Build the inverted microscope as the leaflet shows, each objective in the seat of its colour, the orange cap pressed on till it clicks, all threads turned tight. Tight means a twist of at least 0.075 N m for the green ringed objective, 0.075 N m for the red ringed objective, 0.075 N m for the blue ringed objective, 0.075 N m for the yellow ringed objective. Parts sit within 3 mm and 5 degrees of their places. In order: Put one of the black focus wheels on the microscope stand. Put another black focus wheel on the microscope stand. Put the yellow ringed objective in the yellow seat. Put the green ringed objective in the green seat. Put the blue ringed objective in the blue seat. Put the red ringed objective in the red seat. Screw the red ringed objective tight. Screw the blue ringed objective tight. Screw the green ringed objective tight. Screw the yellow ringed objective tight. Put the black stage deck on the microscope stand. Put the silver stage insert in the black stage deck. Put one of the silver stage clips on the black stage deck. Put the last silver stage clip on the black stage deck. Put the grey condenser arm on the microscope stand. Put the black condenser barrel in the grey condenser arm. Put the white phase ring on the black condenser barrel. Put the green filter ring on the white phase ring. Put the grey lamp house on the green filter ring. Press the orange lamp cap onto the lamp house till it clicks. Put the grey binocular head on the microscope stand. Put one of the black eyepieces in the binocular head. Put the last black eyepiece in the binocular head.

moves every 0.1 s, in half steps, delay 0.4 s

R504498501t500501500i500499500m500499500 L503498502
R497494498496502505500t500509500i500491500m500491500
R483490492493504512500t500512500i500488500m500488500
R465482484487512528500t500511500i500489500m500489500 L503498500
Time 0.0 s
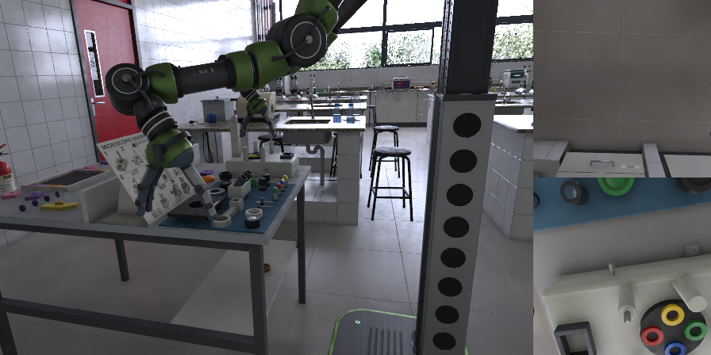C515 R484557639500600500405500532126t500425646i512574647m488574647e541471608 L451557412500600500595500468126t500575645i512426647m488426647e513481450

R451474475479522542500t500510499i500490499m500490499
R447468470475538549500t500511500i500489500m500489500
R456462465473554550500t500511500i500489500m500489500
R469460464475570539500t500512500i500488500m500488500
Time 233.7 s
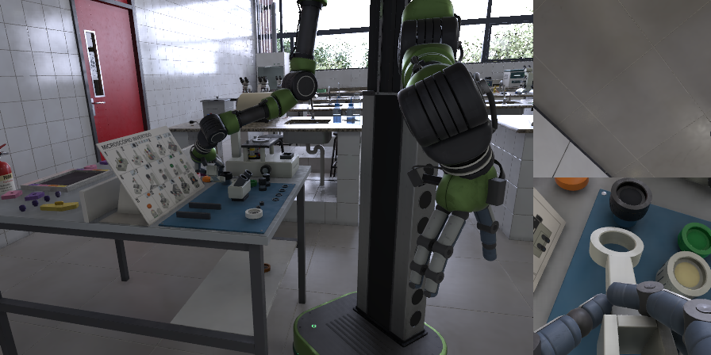C515 R442583583514575565598478503006t500485644i512499639m488518646e525507580 L561564364500600500587500550126t500575645i512426647m488426647e574487434

hold
R500508503501500498500
R499518502
R499526502
R502528501501500498500
R502524501
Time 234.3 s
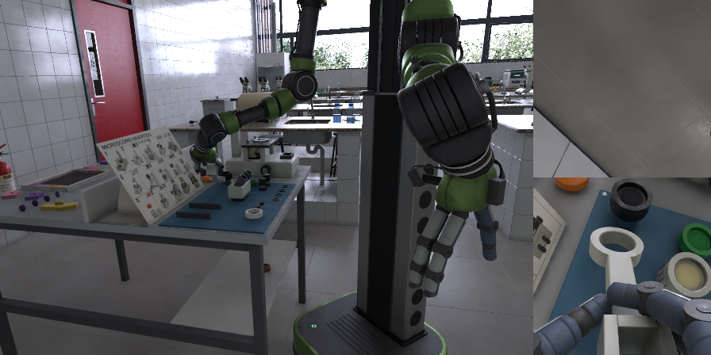C515 R441583584514575565598478503006t500485644i512499639m488518646e525507580 L561564364500600500587500550126t500575645i512426647m488426647e574487434

R500518500
R500516497
R499518494
R499520492
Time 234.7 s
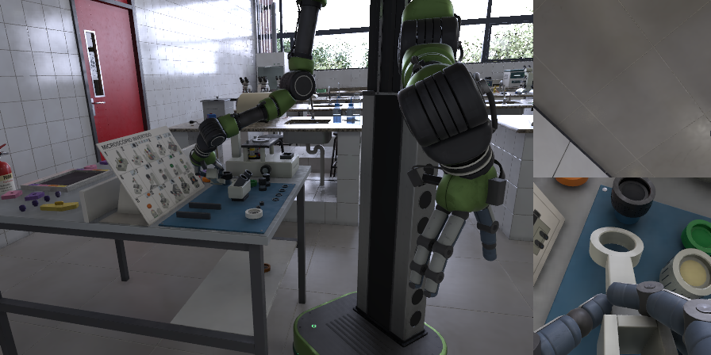C515 R441587584515574566597477503006t500485644i512499639m488518646e522506579 L561564364500600500587500550126t500575645i512426647m488426647e574487434

R497522490
R496524489
R497524490
R497524490
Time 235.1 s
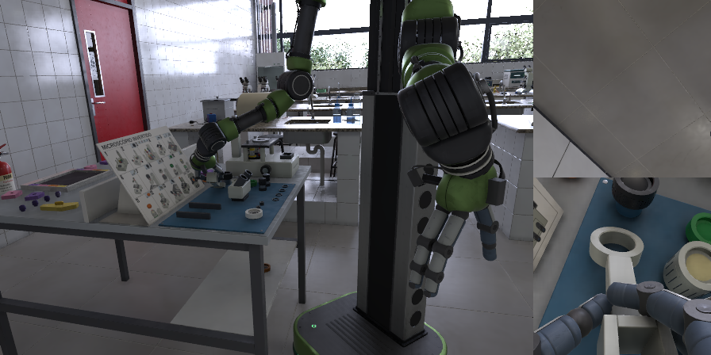C515 R441590583515574566597477503006t500485644i512498639m488518646e520506578 L561563364500600500587500550126t500575645i512426647m488426647e574487434

R498522493
R499522494
R498522496
R498520496
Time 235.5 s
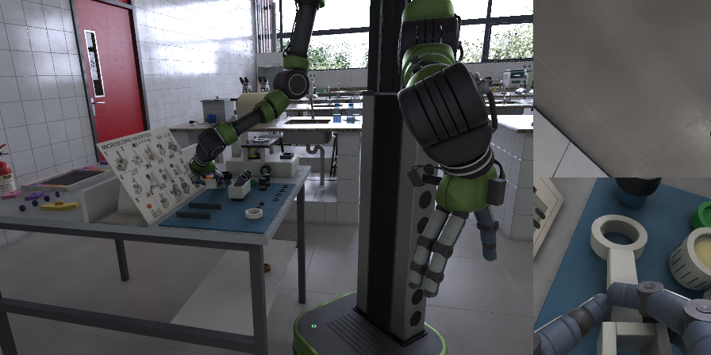C515 R440594581515574566597477503006t500485644i512498639m488518646e516505575 L561564364500600500587500550126t500575645i512426647m488426647e574487434

R498518499
R500514500
R500512500
R500510500t500515494m500471486
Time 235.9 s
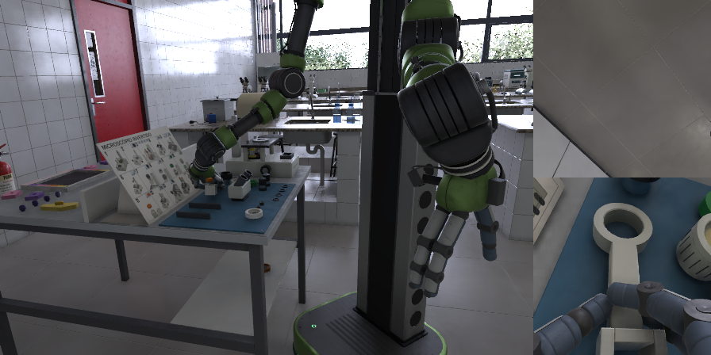C515 R440598580515574566597477503006t500485644i512498639m488518646e513503573 L561564364500600500587500550126t500575645i512426647m488426647e574487434

R500508500
hold
Rt500517493i500499500m500469485
R500500503
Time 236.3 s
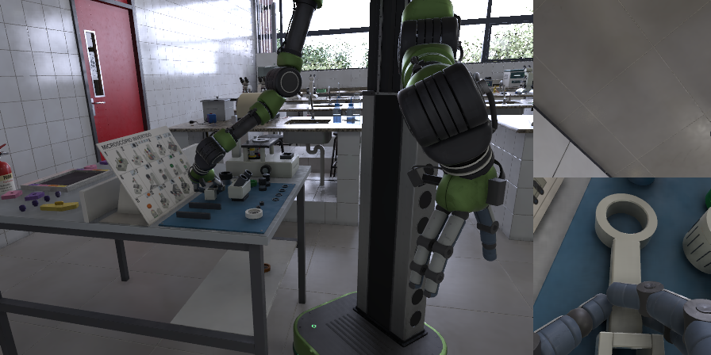C515 R440601579515574566597477503006t500485644i512498639m488518646e510503572 L561564364500600500587500550126t500575645i512426647m488426647e574487434

hold
hold
hold
Rt500509497m500484494
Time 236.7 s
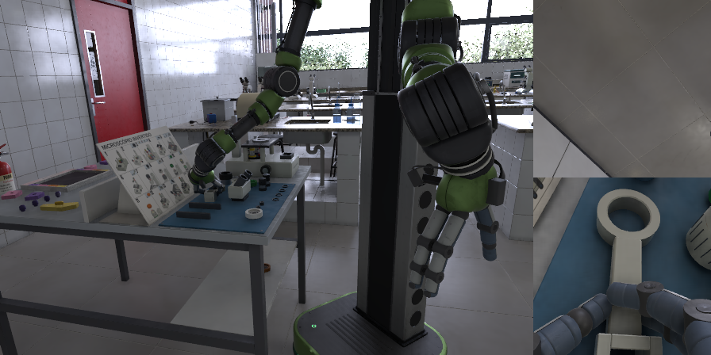C515 R439602579515574566597477503006t500485644i512498639m488517646e509502572 L561564364500600500587500550126t500575645i512426647m488426647e574487434

Rt500501500m500499500
Rt500498500i500502500m500501500
Rt500497500i500503501m500502500
Rt500496500i500505501m500503500
Rt500492500i500516503m500507499
Rt500487500i500524505m500512499
Rt500490501i500524506m500508500
Ri500517504
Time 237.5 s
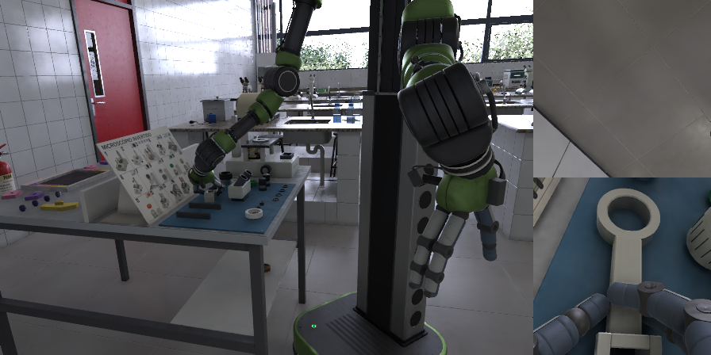C515 R439602579515574566597477503012t500481645i512500640m488521647e509502572 L561564364500600500587500550126t500575645i512426647m488426647e574487434

Ri500510502
R502496501
R500490503t500498500i500503501
R502478504496500502500t500499500
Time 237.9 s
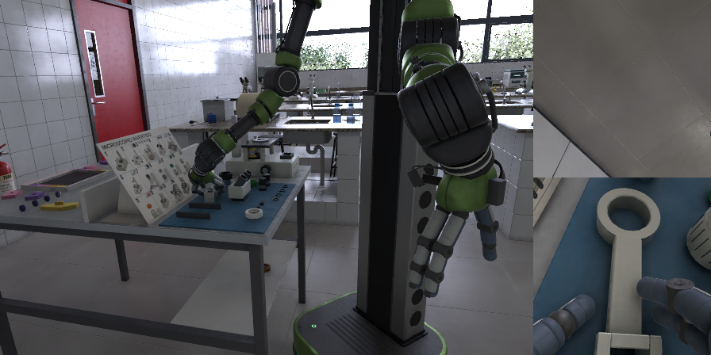C515 R439602579515574566597477503039t500470645i512524646m488530647e509502572 L561564364500600500587500550126t500575645i512426647m488426647e574487434

R501466506490504503500
R503458510480508507500i500501500
R502460511466512512500
R505468514455514516500
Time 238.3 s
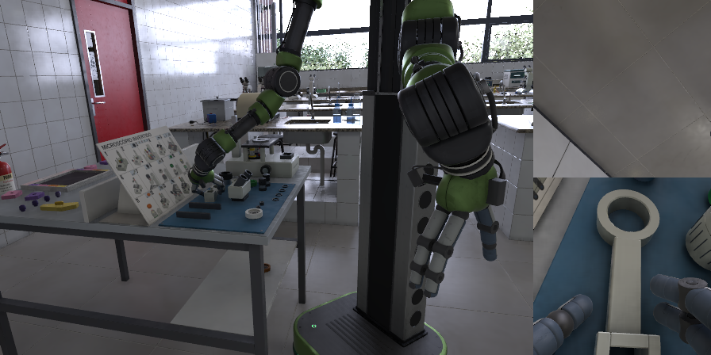C515 R439600579515574565597477503044t500469646i512529647m488530647e511503573 L561564364500600500587500550126t500575645i512426647m488426647e574487434

R503474512450516520500
R504478511448518523500
R506482509449518524500
R507486508455516523500
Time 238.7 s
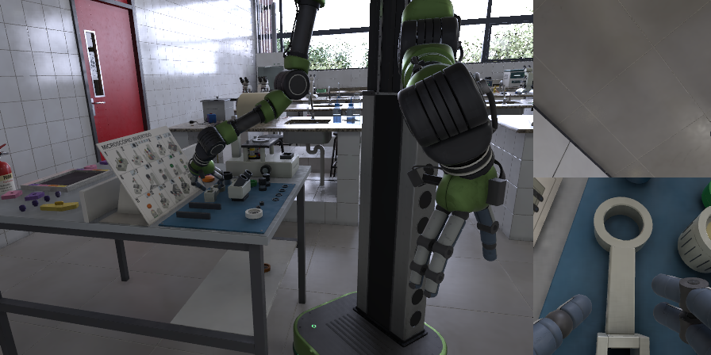C515 R440595580514584552599483501044t500469646i512530647m488530647e522506579 L561564364500600500587500550126t500575645i512426647m488426647e574487434

R505492506464514518500
R504496505476510512500
hold
R500498503495502504500
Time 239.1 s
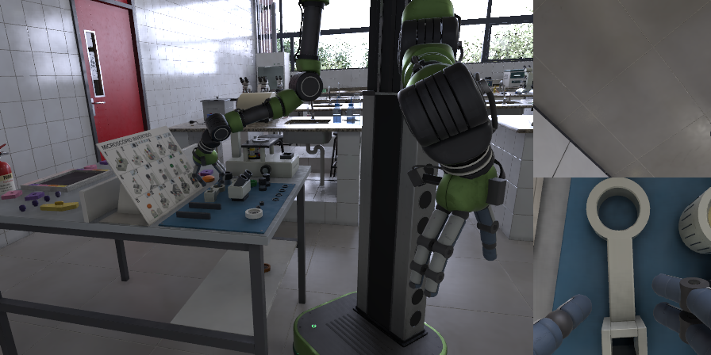C515 R440592581506597525600496494044t500469646i512530647m488530647e534508584 L561564364500600500587500550126t500575645i512426647m488426647e574487434

hold
hold
hold
R504518505500498500500t500505500i500495500m500495500
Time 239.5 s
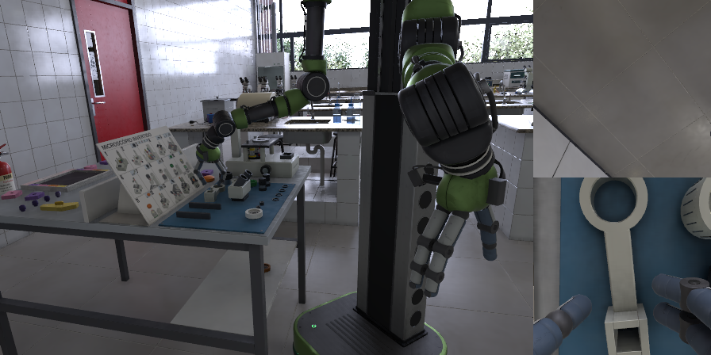C515 R440591581501599514600500490044t500469646i512530647m488530647e538508585 L561564364500600500587500550126t500575645i512426647m488426647e574487434

R504536505
R504550505t500505500i500495500m500495500
R502550504t500505500i500495500m500495500
R500542503t500505500i500495500m500495500
R500532503t500505500i500495500m500495500
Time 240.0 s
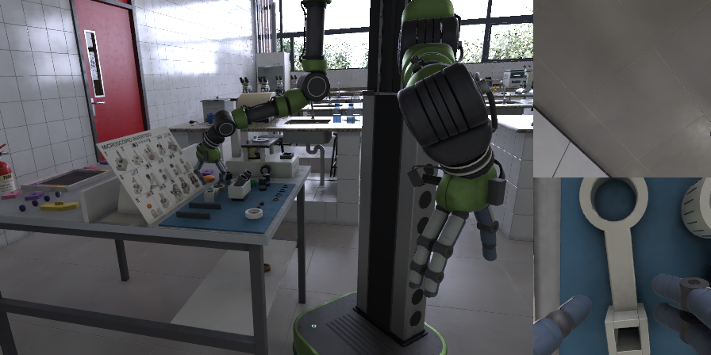C515 R440593581501599514600500491040t500471646i512528647m488528647e537508585 L561563364500600500587500550126t500575645i512426647m488426647e574487434

R502520501t500505500i500495500m500495500
R502512501t500505500i500495500m500495500
Rt500501500i500495500m500495500
Rt500499500i500495500m500498500
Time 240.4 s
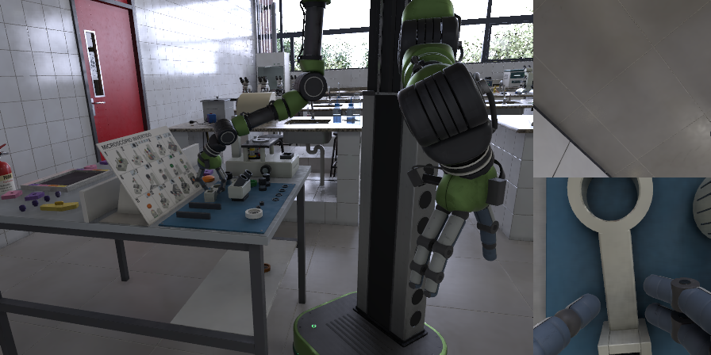C515 R441600581501599514600500491028t500477646i512522647m488522647e534508585 L561564364500600500587500550126t500575645i512426647m488426647e574487434

Rt500510496i500493497m500493497
Rt500521491i500487494m500487494
Rt500528486i500482492m500481492
Rt500526487
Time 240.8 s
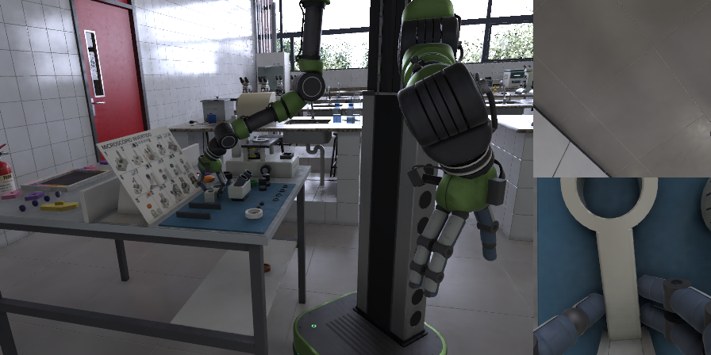C515 R441603581501599514600500491022t500479646i512517647m488518647e534508585 L561564364500600500587500550126t500575645i512426647m488426647e574487434

R502492504t500525488i500481492
R502480504500504500500t500524489m500480492
R503454512500514500500
R506418525500528500500
R512386547502542501500
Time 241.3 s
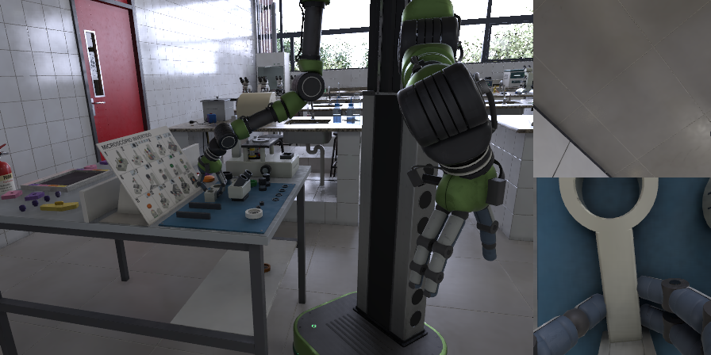C515 R441603581501599514600500491018t500482644i512517646m488517646e534508585 L561563364500600500587500550126t500575645i512426647m488426647e574487434

R519366572502554501500
R526362595502560501500
R530366616500564500500
R535374629501566498500
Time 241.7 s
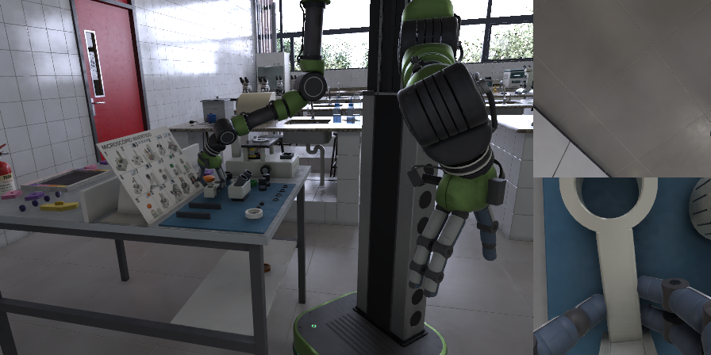C515 R441595584502599514598500482018t500482644i512517646m488517646e538508585 L561563364500600500587500550126t500575645i512426647m488426647e574487434

R535382639501566498500
R538388646501566498500
R538394649500566500500
R540398653500568500500
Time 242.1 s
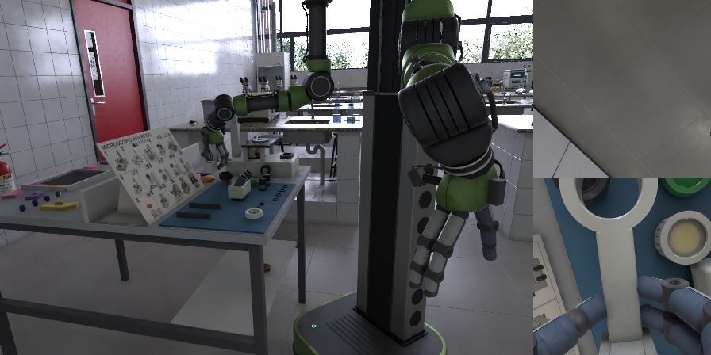C515 R445573598506599513587501451018t500482644i512517646m488517646e543508585 L561564364500600500587500550126t500575645i512426647m488426647e574487434

R540404656501570498500
R541410661501572498500
R542416664501572498500
R542424667501574498500
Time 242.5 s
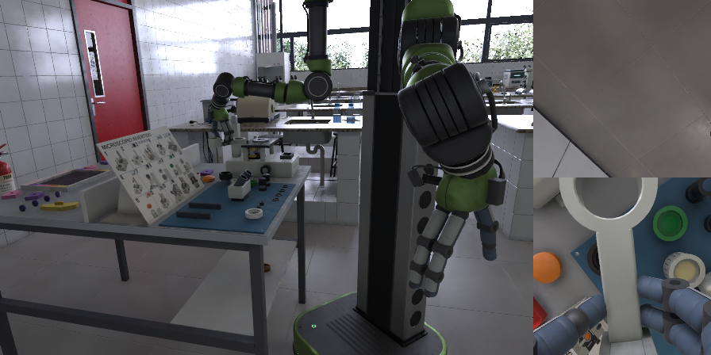C515 R451555621510599509563501423018t500483644i512517646m488517646e540508585 L561564364500600500587500550126t500575645i512426647m488426647e574487434

R542434667501576498500
R539448657501574498500
R537464641501570498500
R530482610501558498500
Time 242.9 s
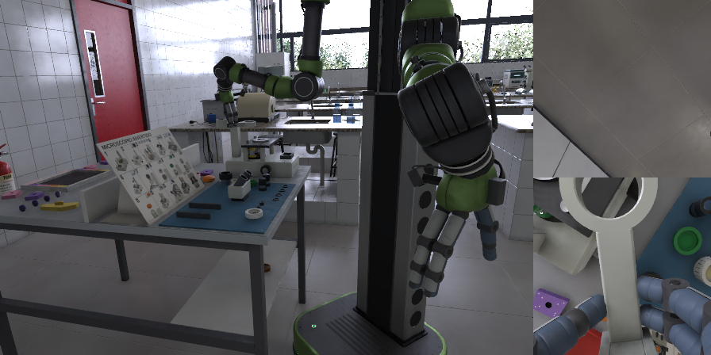C515 R458541646513599504528500404018t500483644i512517646m488517646e529507591 L561563364500600500587500550126t500575645i512426647m488426647e574487434

R521494576501542498500
R515500544501526498500
hold
hold
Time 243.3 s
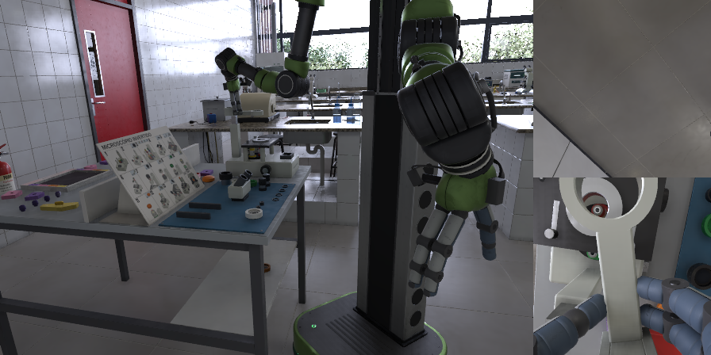C515 R464533670514599498488500401018t500482644i512517646m488517646e517504603 L561563364500600500587500550126t500575645i512426647m488426647e574487434

hold
R502498501501500498500
hold
hold
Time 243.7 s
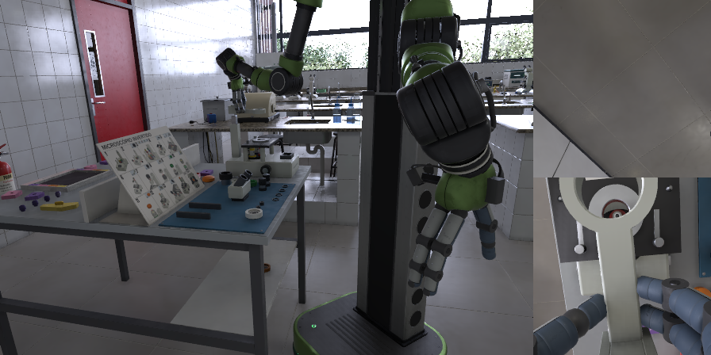C515 R466533678514599496473500404018t500483644i512517646m488517646e515502607 L561563364500600500587500550126t500575645i512426647m488426647e574487434

R503506502496500502500t500523490i500480492
R502514504492500504500
R504516505
R504512505494500501500
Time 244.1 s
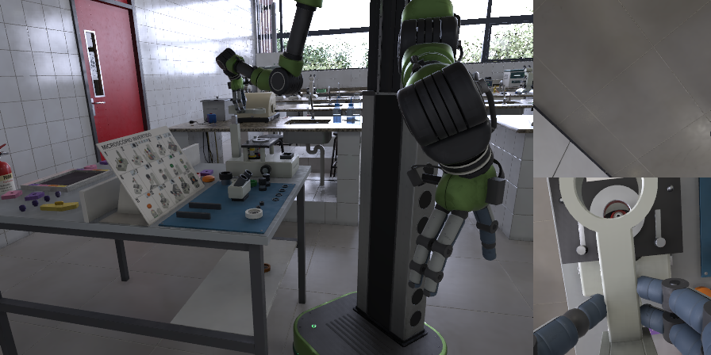C515 R466533678514599497473501404018t500483644i512517646m488517646e515502607 L561563364500600500587500550126t500575645i512426647m488426647e574487434

R502506504
R499504502
R498502499
R500502497
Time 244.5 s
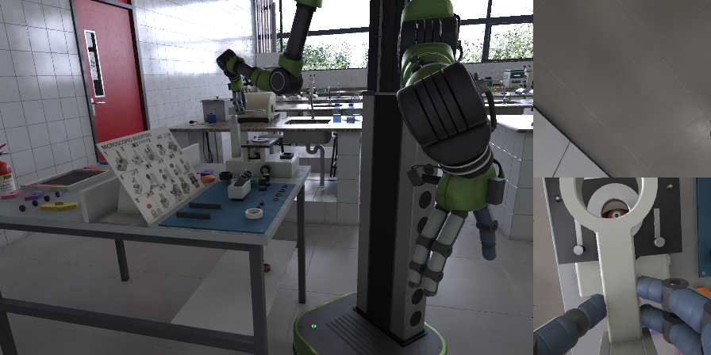C515 R466535678513599493473497404018t500482644i512517646m488517646e515502608 L561563364500600500587500550126t500575645i512426647m488426647e574487434

R502502497
hold
R504502501
R503504502
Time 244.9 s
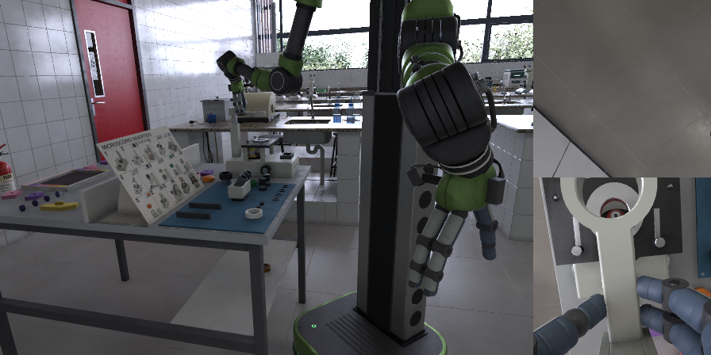C515 R466536678513599493473496404018t500482644i512517646m488517646e515502608 L561563364500600500587500550126t500575645i512426647m488426647e574487434

R502506504
R500506503
hold
hold
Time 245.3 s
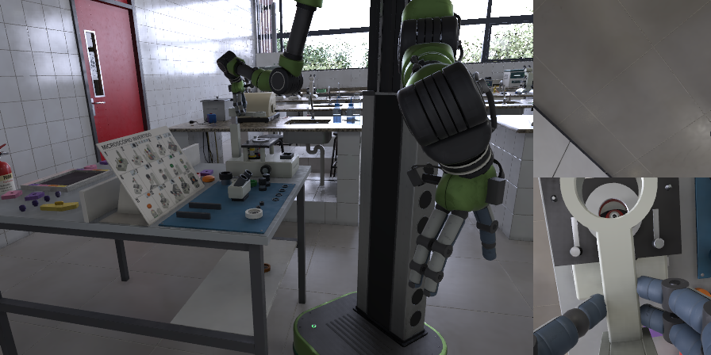C515 R467537678513599493473496404018t500482644i512517646m488517646e515502608 L561563364500600500587500550126t500575645i512426647m488426647e574487434

hold
R500500503
R502504501
R502508501t500522490i500479490
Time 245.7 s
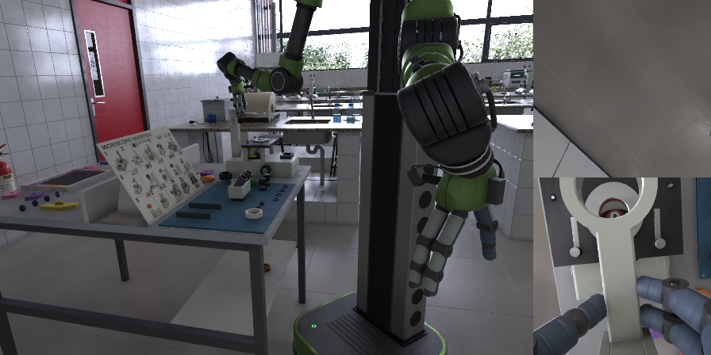C515 R467538678513599493473496404018t500483644i512517646m488517646e515502608 L561563364500600500587500550126t500575645i512426647m488426647e574487434

R502510501
R502512501
R502512501
R502514501
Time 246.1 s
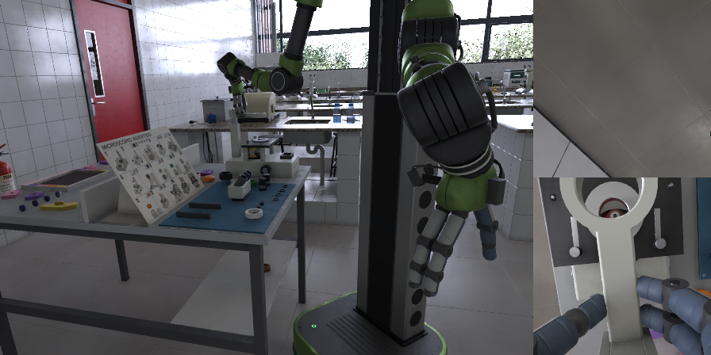C515 R467538678513599493473497404018t500483644i512517646m488517646e515502607 L561563364500600500587500550126t500575645i512426647m488426647e574487434

R502514501
R502514501
R502514501
R502514501
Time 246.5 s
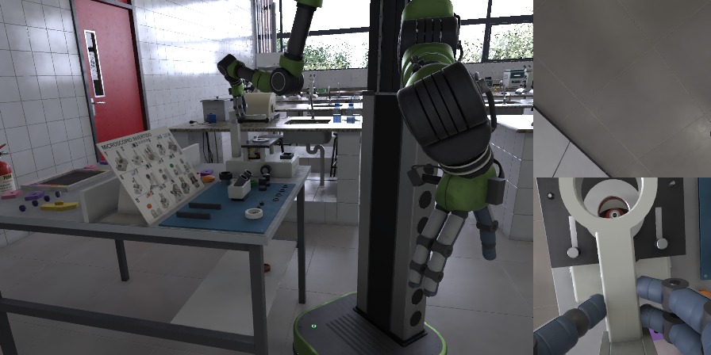C515 R467540678513599493473496404018t500482644i512517646m488517646e516502607 L561563364500600500587500550126t500575645i512426647m488426647e574487434

R502514501
R502512501
R502512501
R502512501
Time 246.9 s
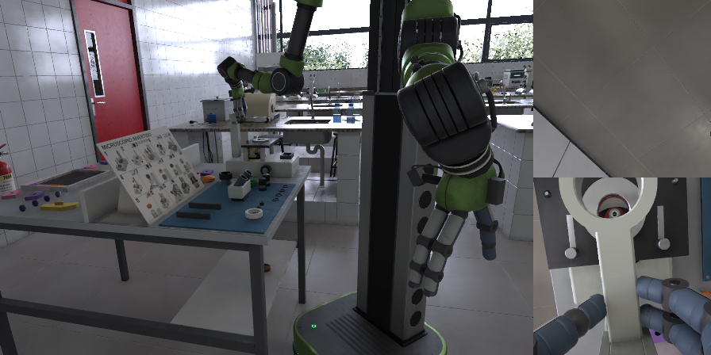C515 R467543678513599493473496404018t500482644i512517646m488517646e516503607 L561563364500600500587500550126t500575645i512426647m488426647e574487434

R502510501
hold
R502498501
hold
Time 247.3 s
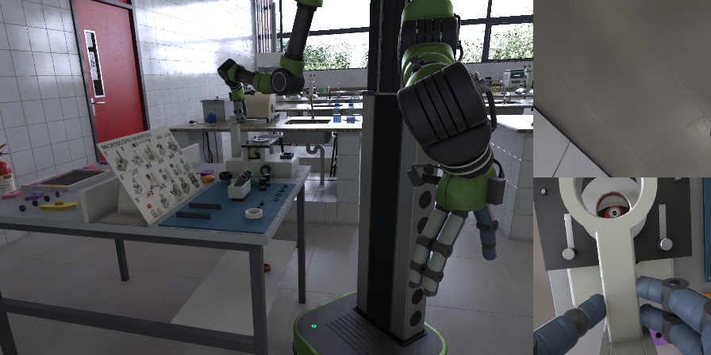C515 R467545678513599493473497404018t500482644i512517646m488517646e516503607 L561563364500600500587500550126t500575645i512426647m488426647e574487434

hold
hold
hold
hold
R502500501t500520492i500481492m500481492
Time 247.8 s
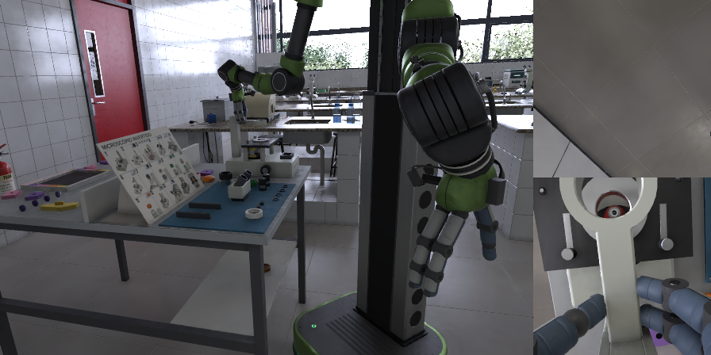C515 R467546678513599493473496404018t500482644i512517646m488517646e516503606 L561563364500600500587500550126t500575645i512426647m488426647e574487434

Rt500509497i500491497m500491497
Rt500499500i500501500m500501500
Rt500498500i500502500m500502500
Rt500497500i500503500m500503500
Rt500497500i500503500m500504500
Rt500490500i500510500m500510500
Rt500482501i500518500m500518500
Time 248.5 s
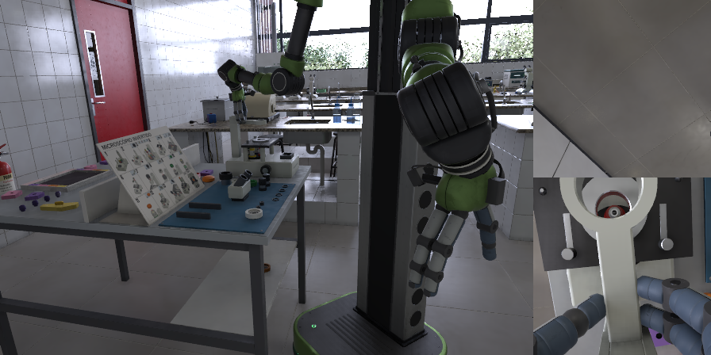C515 R467546678513599493473497404021t500481645i512519646m488519646e516503606 L561563364500600500587500550126t500575645i512426647m488426647e574487434

Rt500478501i500522500m500522500
Ri500517500
Rt500490500
hold
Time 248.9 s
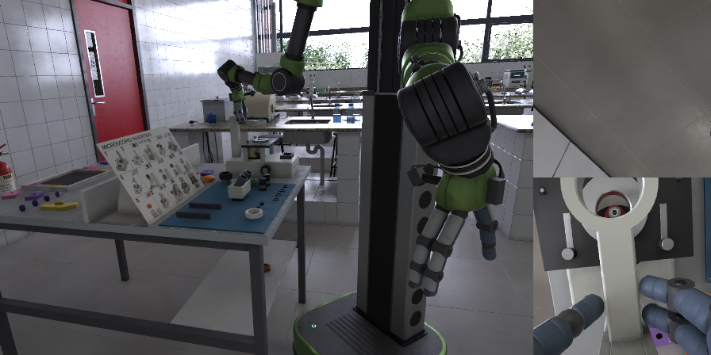C515 R467546678513599493473497404033t500474645i512525646m488525646e516503606 L561563364500600500587500550126t500575645i512426647m488426647e574487434

Ri500502500
R502498501
R502496501
R500486497
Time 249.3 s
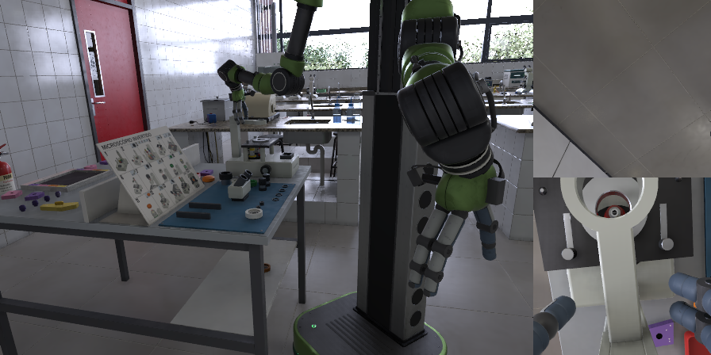C515 R467546678513599493473497404071t500455646i512543647m488544646e516503606 L561563364500600500587500550126t500575645i512426647m488426647e574487434

R498476489502498501500
R495466466503496502500
R490464440505494504500
R483480410504494505500
R476502389505492506500
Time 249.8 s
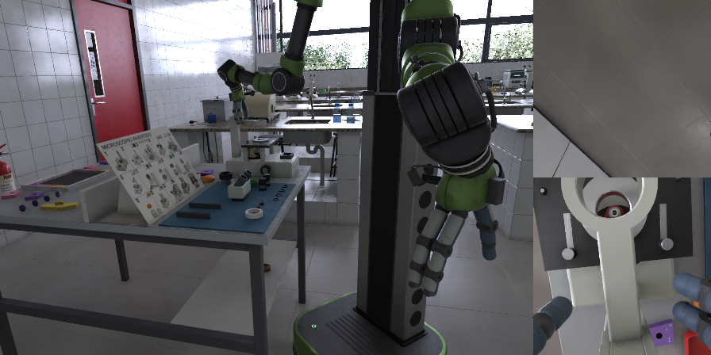C515 R466545678513599493473497404073t500454646i512545647m488544646e516503606 L561563364500600500587500550126t500575645i512426647m488426647e574487434

R472534381504490508500
R470558384502490507500
R466580392501490508500
R466592399501490508500
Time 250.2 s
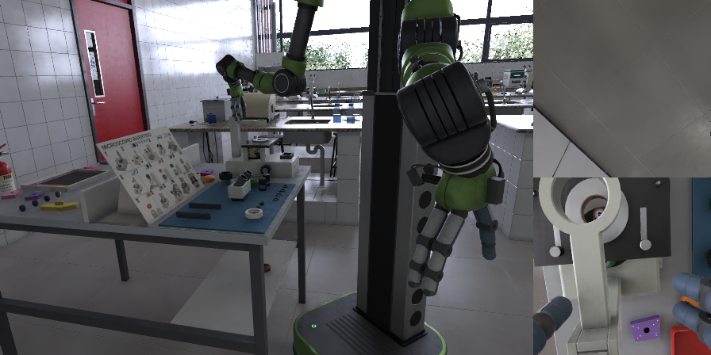C515 R464540668511599496476499403073t500454646i512545647m488544646e520505599 L561563364500600500587500550126t500575645i512426647m488426647e574487434

R467602405501490508500
R467606410500490507500
R469610414500490507500
R470610420500492507500
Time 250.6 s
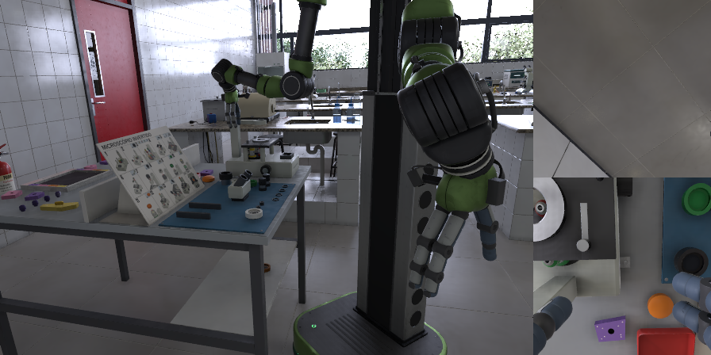C515 R458549649508600499482500402073t500454646i512545647m488544646e527507591 L561563364500600500587500550126t500575645i512426647m488426647e574487434

R476606429500492507500
R480596440500494507500
R485574456501494506500
R490552473
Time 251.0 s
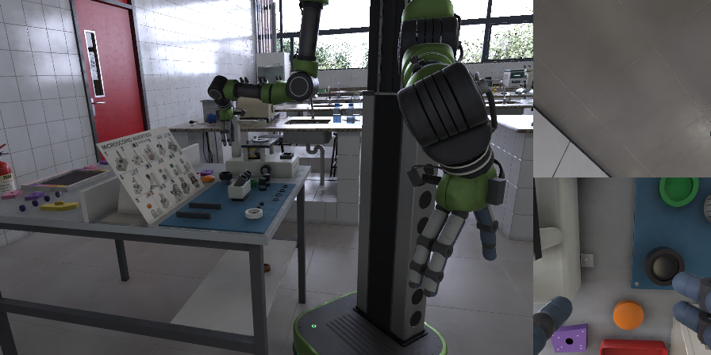C515 R452567634504600500487500401073t500454646i512545647m488544646e529507588 L561563364500600500587500550126t500575645i512426647m488426647e574487434

R495528486
R499514494
hold
R500500500499500502500
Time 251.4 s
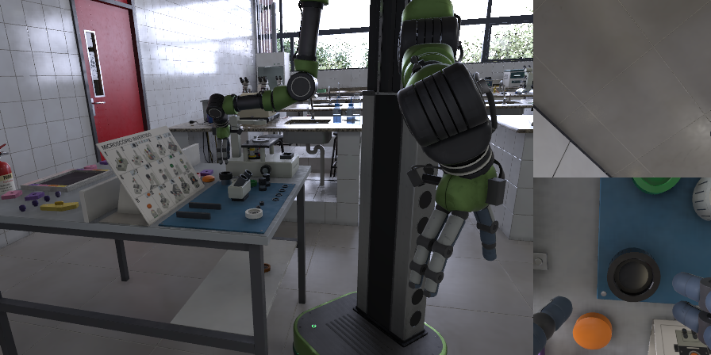C515 R449582624501600501491501400073t500454646i512545647m488544646e529507588 L561563364500600500587500550126t500575645i512426647m488426647e574487434

hold
hold
R500518503t500505500i500495500m500495500
R502536504
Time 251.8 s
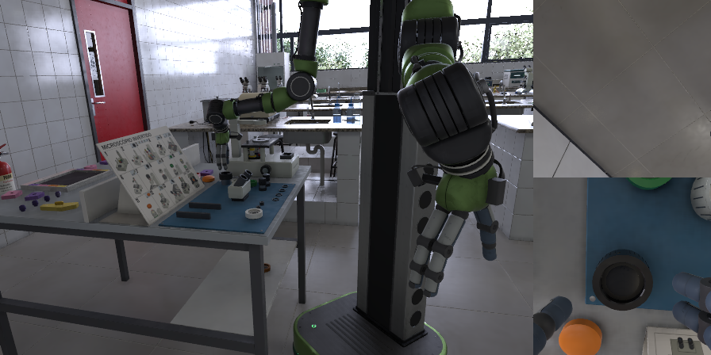C515 R448585623501600501491501400073t500454646i512545647m488544646e528507588 L561563364500600500587500550126t500575645i512426647m488426647e574487434

R502548504t500505500i500495500m500495500
R502550501t500505500i500495500m500495500
R502542501t500505500i500495500m500495500
R502534501t500505500i500495500m500495500
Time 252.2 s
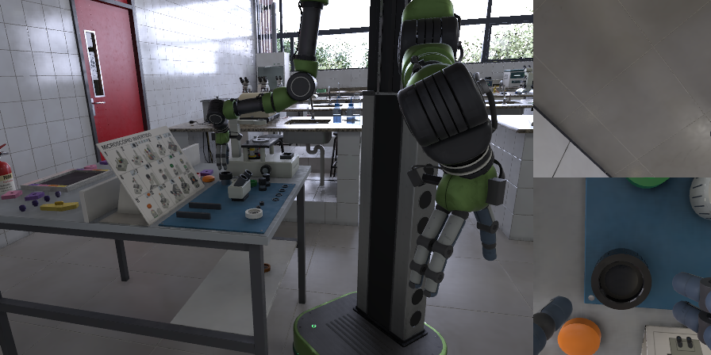C515 R448586623500600500491500400070t500456646i512543647m488543646e528507588 L561563364500600500587500550126t500575645i512426647m488426647e574487434

R502520501t500505500i500495500m500495500
R502512501t500505500i500495500m500495500
Rt500505500i500495500m500495500
Rt500501500i500499500m500495500
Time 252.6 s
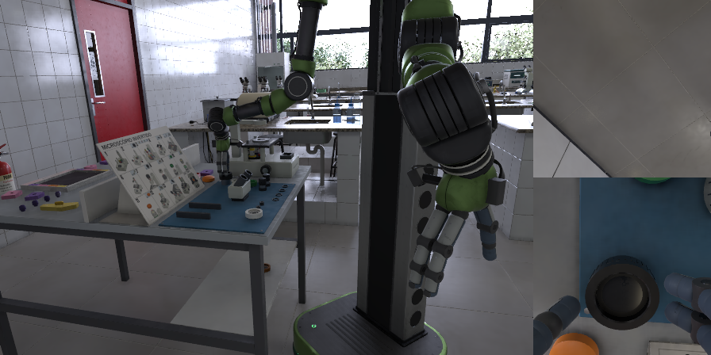C515 R448594623500600500491500400058t500462646i512537647m488537646e525507588 L561563364500600500587500550126t500575645i512426647m488426647e574487434

Rt500506499i500496500
Rt500516496i500488498m500489498
Rt500526491i500480495m500482495
Rt500528490i500479494m500479494
